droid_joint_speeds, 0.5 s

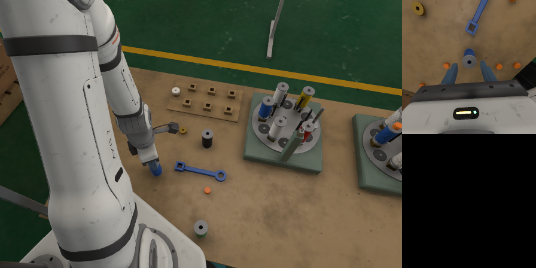R joints -42 32 144 -2 4 77, 290 206 912, 0 0 -100, -54 -84 0, 54. Torso joints 611. Base. Camera 130 -116 1605, 40 31 -86, 60 -80 -1

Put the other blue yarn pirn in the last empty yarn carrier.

[0.00, 0.19, -0.02, 0.01, -0.17, -0.01, 0.51, 0.000, 0.000, 0.000, 0.000]
